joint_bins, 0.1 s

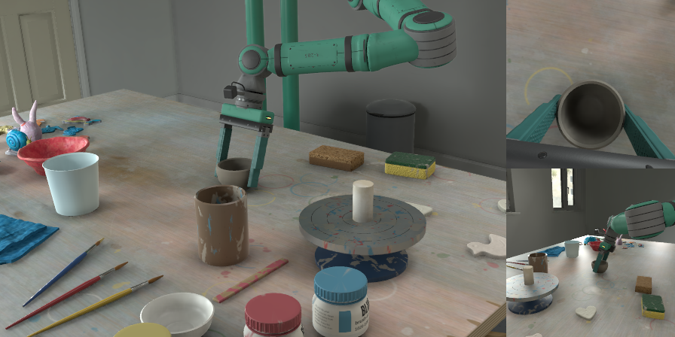R joints 19 81 102 120 122 77 -69, 208 -536 26, 9 -31 -95, -96 -27 0, 98. Camera 1467 -1237 581, -81 48 -35, 52 85 -4

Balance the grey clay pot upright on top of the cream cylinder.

128 129 127 129 127 129 128 187
